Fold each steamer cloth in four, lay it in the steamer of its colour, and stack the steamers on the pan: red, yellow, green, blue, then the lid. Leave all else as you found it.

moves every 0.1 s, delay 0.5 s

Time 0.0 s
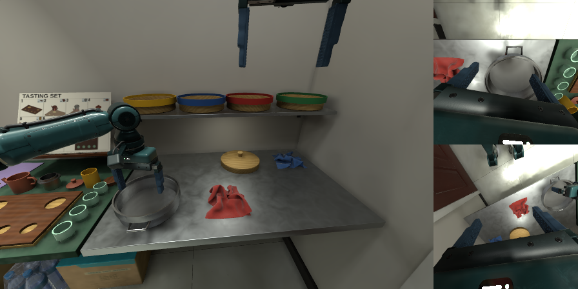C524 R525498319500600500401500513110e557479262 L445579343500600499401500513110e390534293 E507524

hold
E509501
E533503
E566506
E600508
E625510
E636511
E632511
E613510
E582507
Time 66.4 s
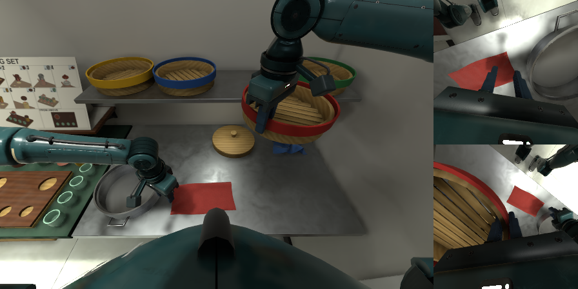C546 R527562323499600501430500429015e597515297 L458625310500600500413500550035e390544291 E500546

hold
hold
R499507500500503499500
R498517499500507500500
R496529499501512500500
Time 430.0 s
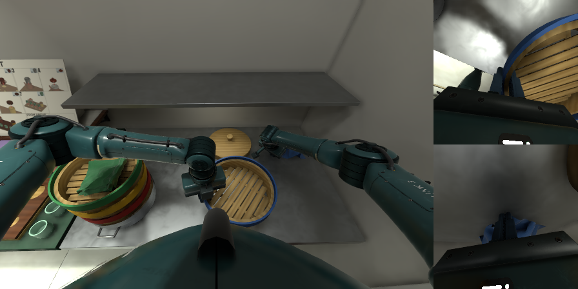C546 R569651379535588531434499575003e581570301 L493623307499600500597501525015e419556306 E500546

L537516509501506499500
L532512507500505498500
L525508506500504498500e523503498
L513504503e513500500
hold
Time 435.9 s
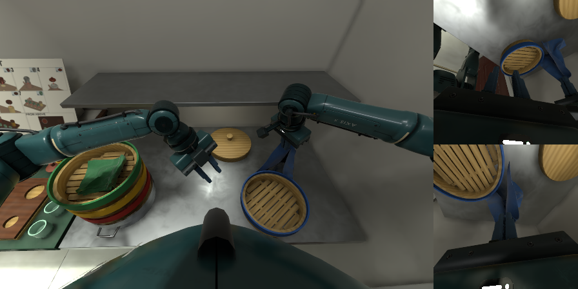C546 R559600345525595519451495587003e608549292 L497599314549587491568469566029e401558297 E500546

R483468496498506504500e491471506 L485488503495487491500
R482468497498506505500e490469505 L485487504494487490500
R481469497498506505500e489470504 L485489505494487490500
R480469498498506504500e488473504 L484487506495487491500
R480472498498505504500e485476505 L485489505495487491500
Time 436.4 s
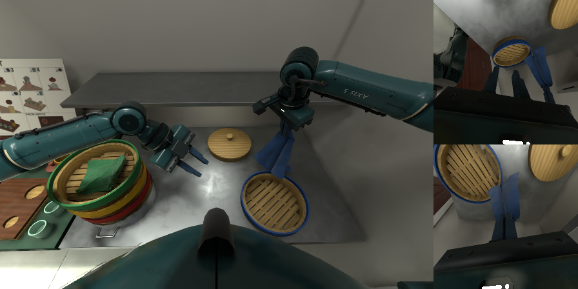C546 R553584342520597515459494591003e606540295 L490593315563577495548465581029e388558285 E500546

R480473499498505504500e486476503 L485489505494487491500
R479473499498506504500e484479504 L485490506494487490500
R477474499499507503500e482483505 L485490506495487490500
R475476499499506503500e480478503 L485491506495487491500
R474477499499506503500e479478502 L485490507495487491500
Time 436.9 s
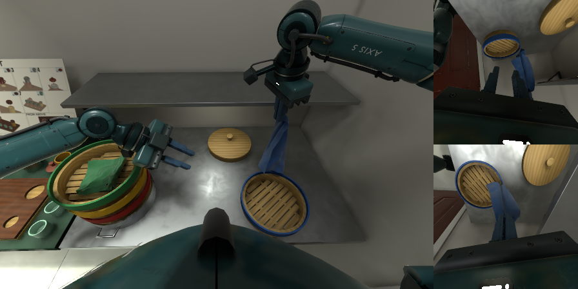C546 R543568341514599510469495595003e600525298 L483587317575566505522468592029e379557273 E500546

R473476500498507503500e476482504 L484491508494487491500
R472477500498507503500 L485492508494487490500
R471478500499506503500 L485493508495487490500
R469480500499506503500e473481500 L485494507495487491500
R468480501499506503500e471480499 L485494507495487491500
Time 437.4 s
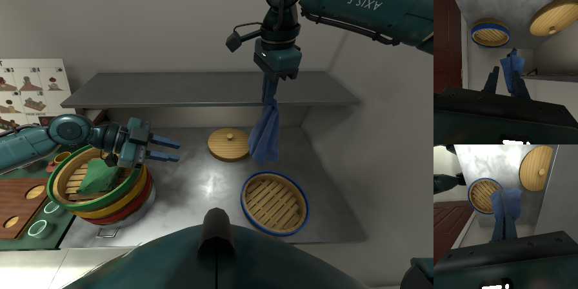C546 R530553340508600506480496598003e591514300 L474581321583552520491477597029e372554262 E500546

R468481501499506503500e471486500 L485495508495487491500
R473485501499505503500 L487496507496489492500
R481489501499504502500 L491498505497492495500
R490495501 L496499502498496497500
R497499500500501501500 L499500501
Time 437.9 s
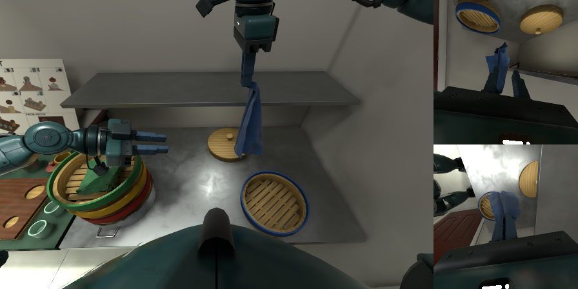C546 R515541340504600502492498600003e578505301 L466577325584541535466490593029e368549252 E500546

R500500500
hold
hold
hold
hold
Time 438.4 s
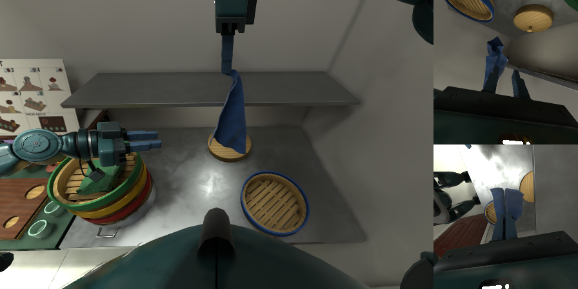C546 R505536340500600500498500600003e567501302 L461576327582534545452500588029e367546247 E500546

B498500499
B490500492
B478500482
B470501476
B473501479
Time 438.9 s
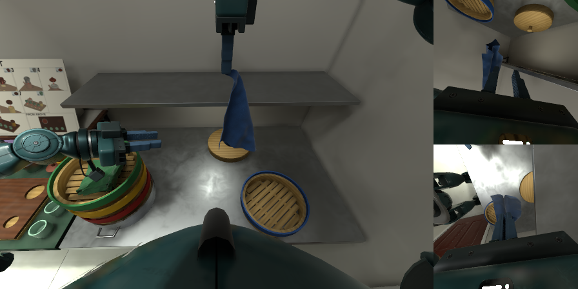C546 R505536340500600500499500600003e567501302 L461575327582534545452500588029e367546247 E500546

B486500489
hold
hold
hold
hold
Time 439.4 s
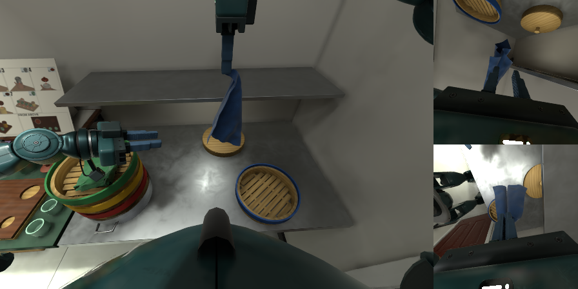C546 R505536340500600500499500600003e567501301 L461576327582534545452500588029e367546246 E500546

hold
hold
hold
R500500500
hold
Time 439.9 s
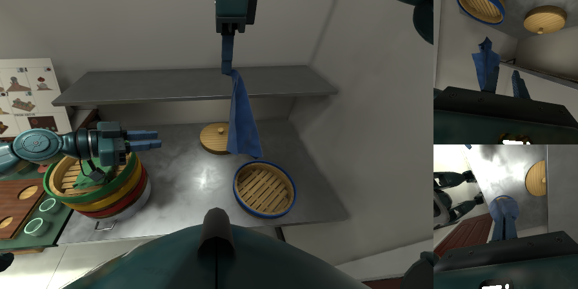C546 R505536340500600500499500600003e567501301 L461576327582534545452500588029e367546246 E500546

R500500500
hold
hold
hold
hold
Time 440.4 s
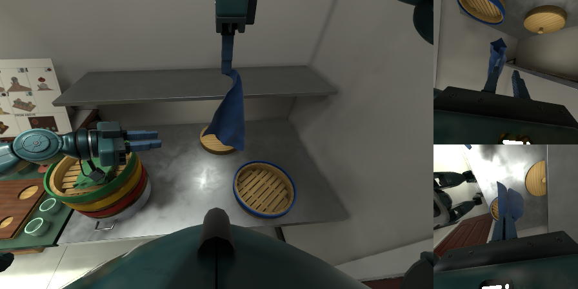C546 R505536340500600500499500600003e567501302 L461575327582534545452500588029e367546247 E500546

hold
hold
hold
hold
hold
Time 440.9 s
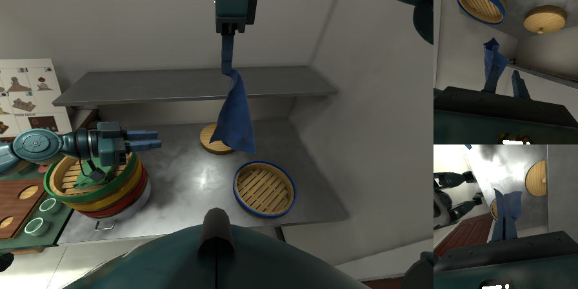C546 R505536340500600500499500600003e567501302 L461575327582534545452500588029e367546247 E500546

hold
hold
hold
hold
hold
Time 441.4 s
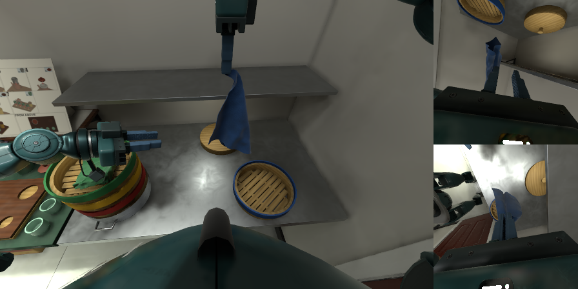C546 R505536340500600500499500600003e567501302 L461575327582534545452500588029e367546247 E500546

hold
hold
hold
hold
hold
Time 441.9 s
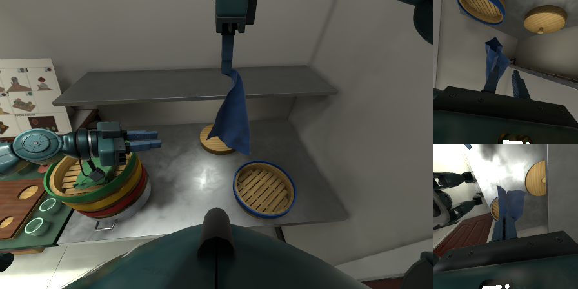C546 R505536340500600500499500600003e567501302 L461575327582534545452500588029e367546247 E500546

hold
hold
hold
hold
hold
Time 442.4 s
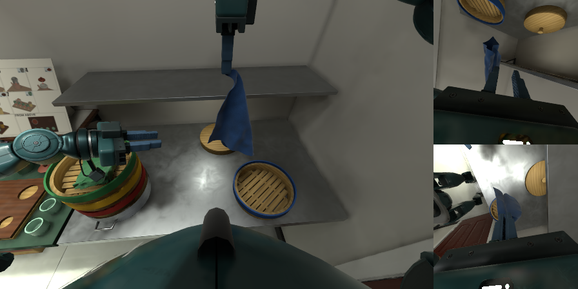C546 R505536340500600500499500600003e567501302 L461575327582534545452500588029e367546247 E500546

hold
hold
hold
hold
hold
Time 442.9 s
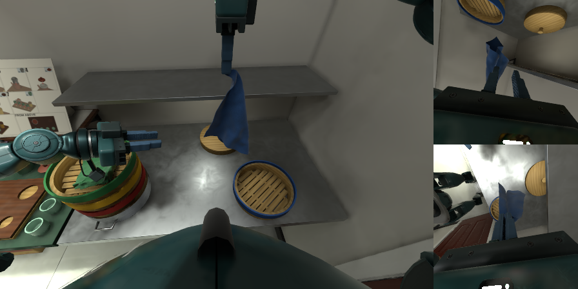C546 R505536340500600500499500600003e567501302 L461575327582534545452500588029e367546247 E500546

hold
hold
hold
hold
hold
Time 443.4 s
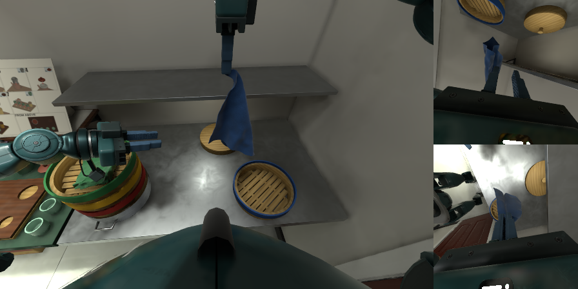C546 R505536340500600500499500600003e567501302 L461575327582534545452500588029e367546247 E500546

hold
hold
hold
hold
hold
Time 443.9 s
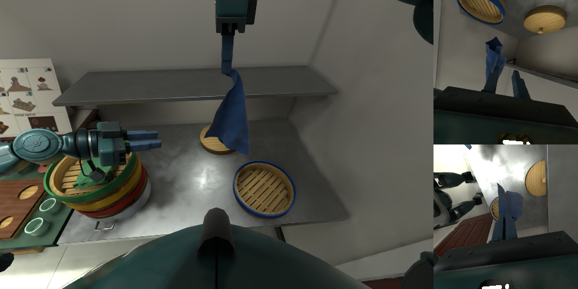C546 R505536340500600500499500600003e567501302 L461575327582534545452500588029e367546247 E500546

hold
hold
hold
hold
hold
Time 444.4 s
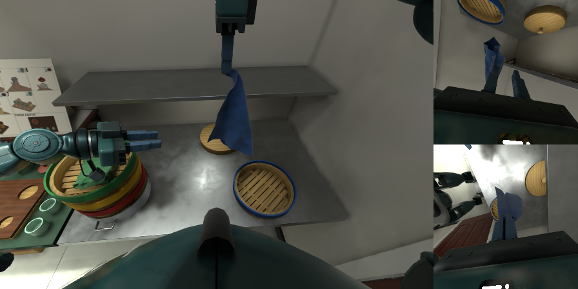C546 R505536340500600500499500600003e567501302 L461575327582534545452500588029e367546247 E500546

hold
hold
hold
hold
hold
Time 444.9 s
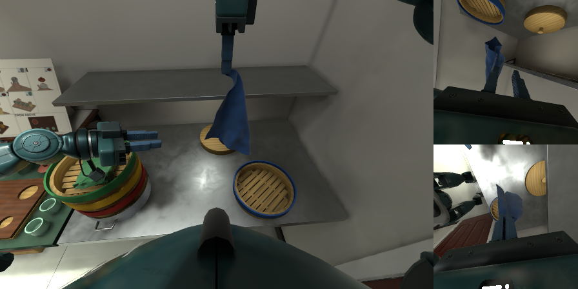C546 R505536340500600500499500600003e567501302 L461575327582534545452500588029e367546247 E500546

hold
hold
hold
hold
hold
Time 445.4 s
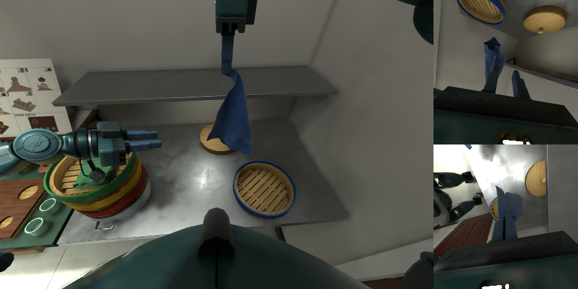C546 R505536340500600500499500600003e567501302 L461575327582534545452500588029e367546247 E500546

hold
hold
hold
hold
hold
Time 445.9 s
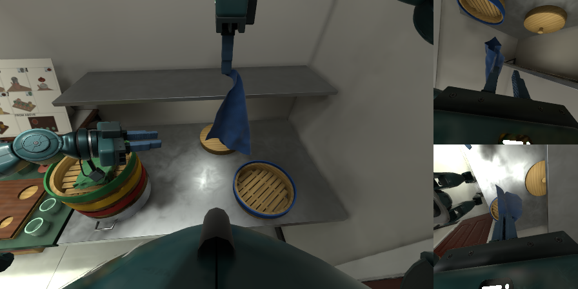C546 R505536340500600500499500600003e567501302 L461575327582534545452500588029e367546247 E500546

hold
hold
hold
hold
hold
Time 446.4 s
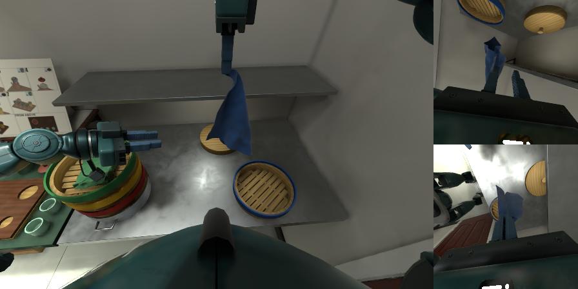C546 R505536340500600500499500600003e567501302 L461575327582534545452500588029e367546247 E500546

hold
R500500500500497500500 L500500501500501500500
R500500500500493500500 L501500501500503500500
R500500499500489500500 L502500502500504500500
R501500499500487500500 L502500504500505500500
R501500499500485500500 L502500504500506501500
R501500499500484500500 L502500504500506501500
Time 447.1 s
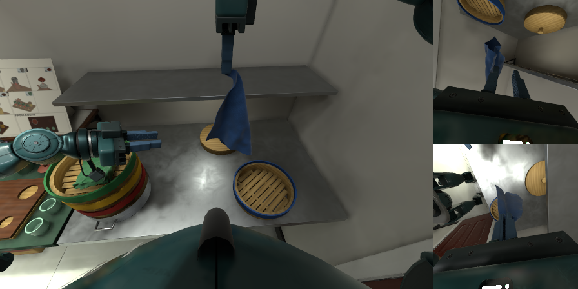C546 R505536340500600500499500600003e567501302 L461575327582534545452500588029e367546247 E500546

R500500499500484500500 L502499503500506500500
R500500499500484500500 L502499503500506500500
R500500499500484499500e500497498 L502500503500506500500
R501500498500484499500e501493496 L503500503500506500500
R501500498500484500500 L502500503500506500500
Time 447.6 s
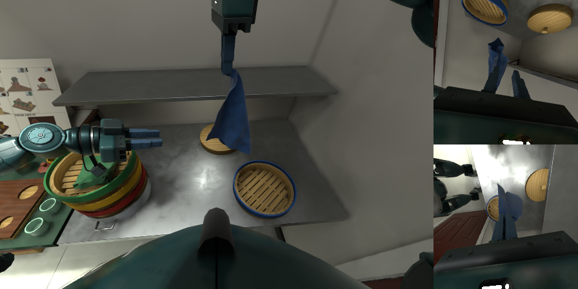C546 R505536340499600500479499598003e568502302 L462575329585535539459500591029e368549250 E500546

R501500499500484500500 L502500503500506501500
R500500499500485500500 L502500503500506501500
R500500499500485500500 L502500504500506500500
R500500499500484500500 L502500504500506500500
R501500499500484500500 L502500503500506500500
